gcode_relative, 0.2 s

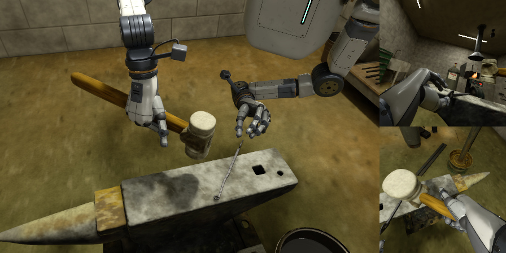R 464 -137 80, -42 32 -85, 90 0 -44, 0, tips 63 97 78, 21 33 77, 5 30 64, -11 29 57, -27 33 62. L 319 19 14, 97 6 -22, -9 -77 -63, 21, tips 15 -29 124, 24 -65 126, 6 -65 125, -10 -40 67, -21 -39 59. Camera 850 93 539, -64 -29 -71, -47 88 6

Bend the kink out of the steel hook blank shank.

T2 G91 G1 X-1.3 Y-0.2 Z1.6 A-6.7 B1.8 C1.3 S21.1
